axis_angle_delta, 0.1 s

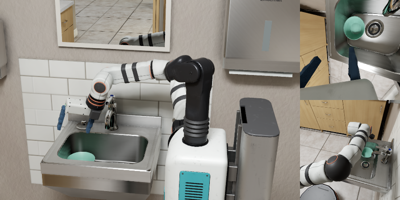R 456 -410 208, 34 -12 -93, -87 -42 -26, 96. Camera 41 1059 967, 11 -91 -39, -99 -13 1

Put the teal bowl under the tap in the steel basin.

position: -0.2 0.0 -0.4; rotation: -0.11 -0.02 -0.99 4.1; gripper: 8.4
